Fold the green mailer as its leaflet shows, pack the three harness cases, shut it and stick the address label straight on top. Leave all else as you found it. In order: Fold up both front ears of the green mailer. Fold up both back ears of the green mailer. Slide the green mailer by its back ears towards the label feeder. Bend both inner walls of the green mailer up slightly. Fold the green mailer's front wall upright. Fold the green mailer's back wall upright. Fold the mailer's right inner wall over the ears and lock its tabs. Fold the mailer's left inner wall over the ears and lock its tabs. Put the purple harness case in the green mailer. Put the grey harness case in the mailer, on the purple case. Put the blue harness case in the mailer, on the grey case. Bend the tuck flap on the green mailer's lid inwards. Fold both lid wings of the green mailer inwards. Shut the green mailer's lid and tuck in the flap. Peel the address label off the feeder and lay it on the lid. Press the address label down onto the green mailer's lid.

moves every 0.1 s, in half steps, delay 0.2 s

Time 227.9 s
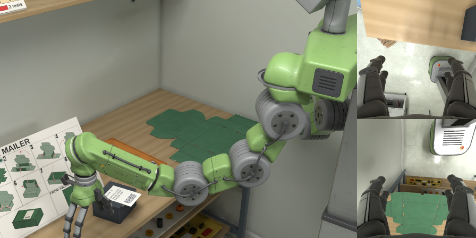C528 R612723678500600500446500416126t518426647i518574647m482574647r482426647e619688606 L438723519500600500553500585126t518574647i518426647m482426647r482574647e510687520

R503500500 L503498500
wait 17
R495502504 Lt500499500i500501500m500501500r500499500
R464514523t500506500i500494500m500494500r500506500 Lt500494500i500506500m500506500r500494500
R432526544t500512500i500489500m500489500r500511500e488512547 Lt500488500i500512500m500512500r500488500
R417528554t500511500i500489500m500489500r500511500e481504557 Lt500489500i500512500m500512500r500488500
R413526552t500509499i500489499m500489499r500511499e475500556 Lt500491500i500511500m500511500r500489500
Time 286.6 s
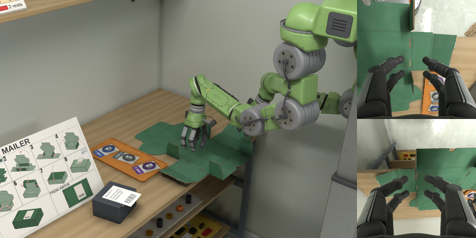C528 R576737686470594517439495421033t519475647i518525647m482524647r482475647e665684645 L518739655494599492438489423036t518520647i518467648m482467649r482522648e569678599

R500516497 L501540499r500499499
R501518496 L501548499
R503520497501502501500 L501548499
R501524499 L501548499
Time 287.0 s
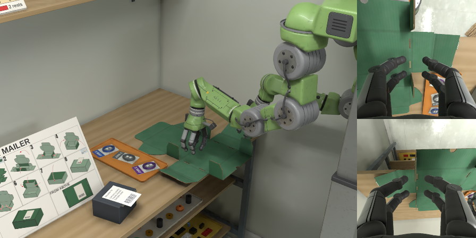C528 R576739686470594517439495421033t519475647i518525647m482524647r482475647e665685645 L519743655494599491438489423033t518519647i518470647m482471647r482520647e569680599

R500526497 L501546499
R500528497 L501544499
R501526499 L501540499
R501522499 L501534499
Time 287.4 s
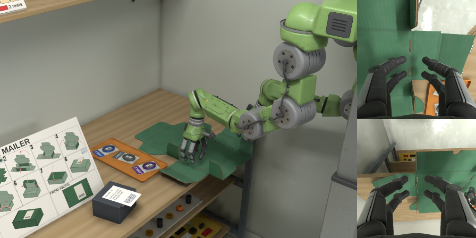C528 R576744686470594518438495422033t519475647i518525647m482524647r482475647e665686645 L518754655494599491438489423033t518519647i518470647m482471647r482519646e569682600

R503518497 L503528497
R501508499 L503516497
Li500497501m500497501
Li500494502m500494502
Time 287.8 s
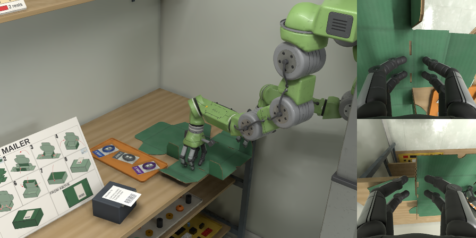C528 R576750686470594518438495422033t519475647i518525647m482524647r482475647e665686645 L519761656494599492437490423031t518519647i518472646m482472646r482519646e568683600

Li500492503m500493503
Lm500492503
Lm500492503
Li500492503m500491503
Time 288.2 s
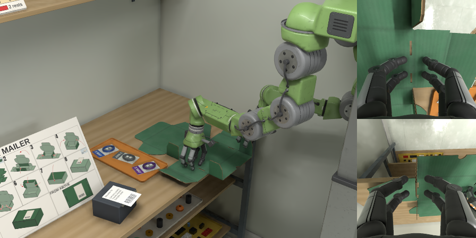C528 R576750686470594518438495422033t519475647i518525647m482524647r482475647e665687645 L519761656494600493437491423031t518519647i518472646m482473646r482519646e568683600

R496500502
hold
hold
hold
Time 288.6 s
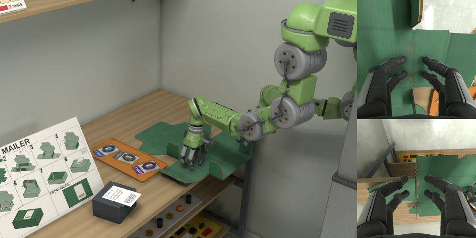C528 R576750686470594518438495422033t519475647i518525647m482524647r482475647e665687645 L518761655494600493437491423032t518519647i518472647m482472647r482519646e568683600

Rt500520498i500489500m500488499r500511500
Rt500526492i500481494m500481494r500519494
Rt500527491i500482494m500482494r500518494
Rt500519490i500482492m500482492r500518492
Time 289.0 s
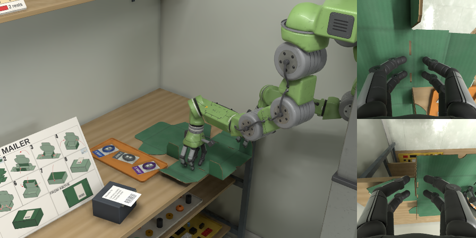C528 R576750686470594518438495422019t519486646i518520647m482519646r482480647e665687645 L518761655494600493437491423032t518519647i518472647m482472647r482519646e568683600

Rt500521488i500483491m500483491r500517490
Rt499523487r500515491
Rr500516489
Ri500482491m500482491
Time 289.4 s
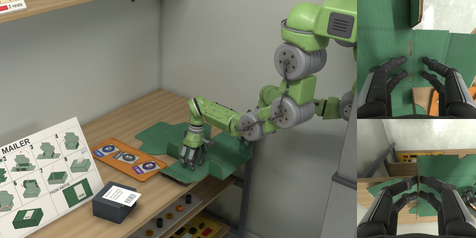C528 R576750686470594518439495421000t519498642i518511644m482511643r482497640e665687645 L518761655494600493437491423032t518519647i518472647m482472647r482519646e568683600

Rt500519487m500481490r500516489
Rt500519488i500480490m500480490
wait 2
R494496503494502495500
R490496508488502486500
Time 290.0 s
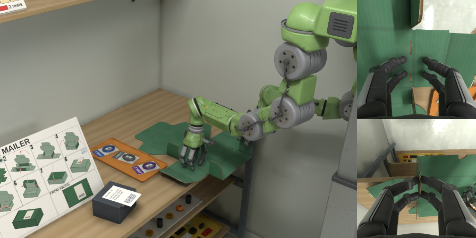C528 R576750686470594518439495421000t518500642i518513644m482513644r482500639e665687645 L518761655494600493437491423032t518519647i518472647m482472647r482519646e568683600

R488496510487502485500
R486494509487502485500
R486494509486500482500
R485496511486500482500
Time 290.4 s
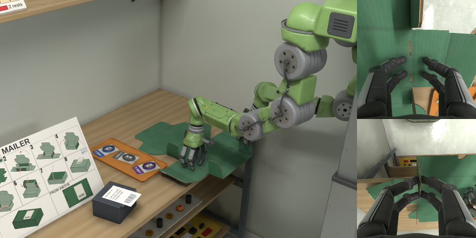C528 R575750687477597512438495422000t518500643i518513644m482513644r482500638e658687647 L518761655494600493437491423032t518519647i518472647m482472647r482519646e568683600

R486496512487502485500
R486496512485502484500
R482498514481502477500
R477498517476502470500
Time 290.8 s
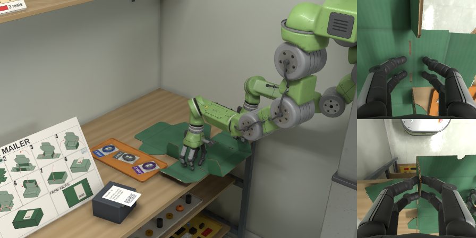C528 R573749688489599502438495422000t518500643i518513644m482513644r482500638e648686653 L518761656494600493437491423032t518519647i518471647m482472647r482519646e568683600

R475500518476502467500
R474502520474502466500
R477504519473502467500
R478508518474502469500
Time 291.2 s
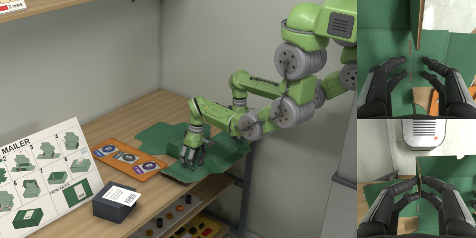C528 R569749691510599486437495423000t518500643i518513644m482513643r482500638e630681662 L518761656494600493437491422032t518519647i518471647m482472647r482519646e568683600

R480508517476502470500 L504518496
R482510514479502473500
R488506510486502479500
R495502506494502489500
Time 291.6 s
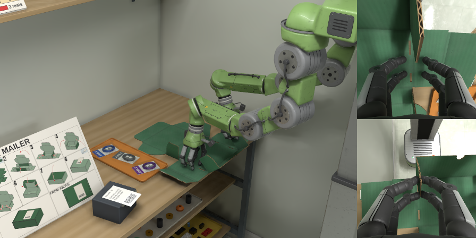C528 R565750694532589467436495423000t518500643i518513644m482513643r482500638e608672677 L518761656494600493437491423032t518519647i518471647m482472647r482519646e568683600

hold
hold
hold
Rm500509499r500484506
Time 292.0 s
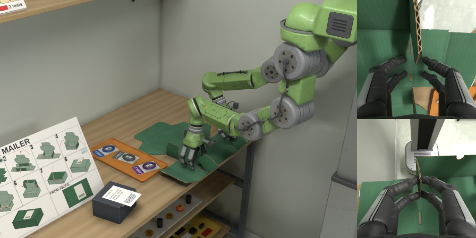C528 R564751695540583461435496424000t518500643i518513644m482513643r482500638e598666683 L518761656494600493437491423032t518519647i518471647m482472647r482519646e568683600

Rm500508498
Rm500508498r500482508
Ri500478489m500509498r500485504
Rt500516489m500508501r500487501
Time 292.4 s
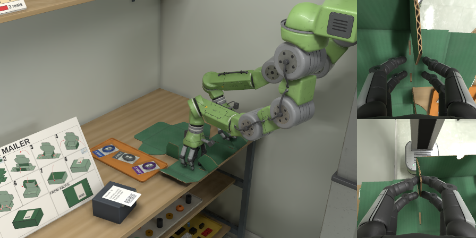C528 R564751695540583461435496424000t518501642i518514644m482518642r482492642e598667683 L518761656494600493437491423032t518519647i518471647m482472647r482519646e568683600

Rm500505502r500492499
Rm500501502r500497499
hold
hold
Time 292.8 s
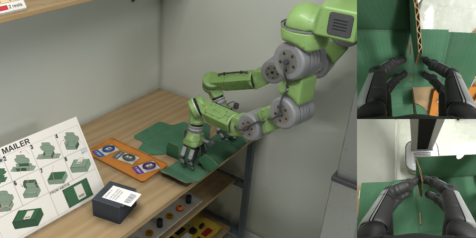C528 R564751695540583461435496424000t518502642i518515644m482527642r482476645e598667683 L518761656494600493437491423032t518519647i518471647m482472647r482519646e568683600

R492502506506498508500
R488502510511496515500
R488504510512498516500
R486506512512500516500
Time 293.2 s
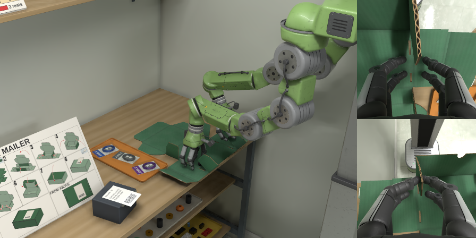C528 R563751696537586464436496424000t518502642i518515644m482526643r482476644e600667682 L518761656494600493437491423032t518519647i518471647m482472647r482519646e568683600

R486508512515500516500
R485510511515500516500
R486512509514500518500
R489512509514500518500
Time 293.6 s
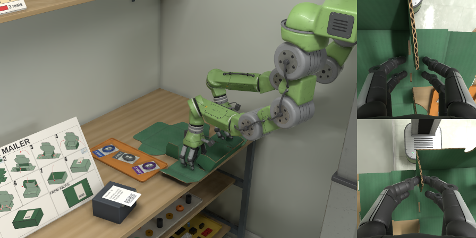C528 R560752699526593473437495423000t519502641i518515644m482526643r482476644e606672678 L518761656494600493437491422033t518519647i518471647m482472647r482519646e568683600

R490514508514500518500
R490516508514500518500
R492514506515500516500
R493514505515500516500
